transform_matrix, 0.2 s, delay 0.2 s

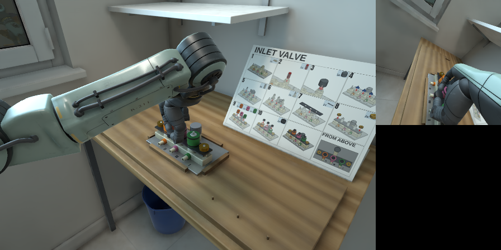R 328 -360 114, 2 1 -100, 97 25 3, 9, tips 22 36 129, 24 74 131, 8 54 78, -13 50 69. Base. Camera -176 -351 448, 85 -8 -52, -11 -99 -2
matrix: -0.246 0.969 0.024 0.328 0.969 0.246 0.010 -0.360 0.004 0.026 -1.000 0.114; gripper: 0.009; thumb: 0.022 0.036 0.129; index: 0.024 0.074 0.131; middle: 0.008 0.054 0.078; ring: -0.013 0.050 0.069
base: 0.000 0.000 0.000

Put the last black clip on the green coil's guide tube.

matrix: 0.057 0.998 0.024 0.336 0.998 -0.057 -0.001 -0.388 0.001 0.024 -1.000 0.125; gripper: 0.000; thumb: 0.022 0.038 0.128; index: 0.024 0.071 0.129; middle: 0.008 0.053 0.078; ring: -0.013 0.050 0.070
